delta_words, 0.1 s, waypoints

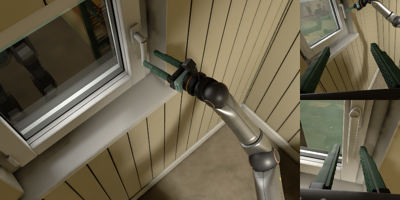R -21 828 573, -74 19 64, 66 1 75, 38. L -204 839 -126, 27 7 96, 95 14 -28, 80. Camera 2269, -3 88 47, 100 3 0

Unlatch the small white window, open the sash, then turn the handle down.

R left 21 down 16 away 20 tipnear 4 tipright 5 L right 0
